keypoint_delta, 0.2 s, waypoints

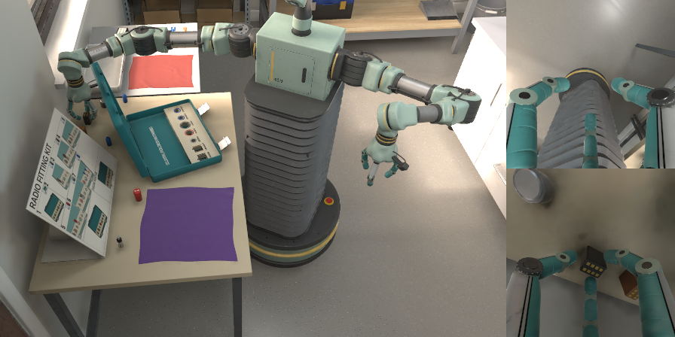R -640 1216 1418, -1 100 0, 5 0 -100, 42, tips 0 -29 147, 25 14 147, -25 14 147. L 400 1085 994, 0 100 0, -49 0 -87, 64, tips 0 40 147, 35 -20 147, -34 -20 147. Base. Camera 1259, 1 73 68, 100 -2 0

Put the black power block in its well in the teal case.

R500500500501500490500500510t500505500i495497500m505497500 L500500500498500496502500504t500500500i500500500m500500500 B500500500
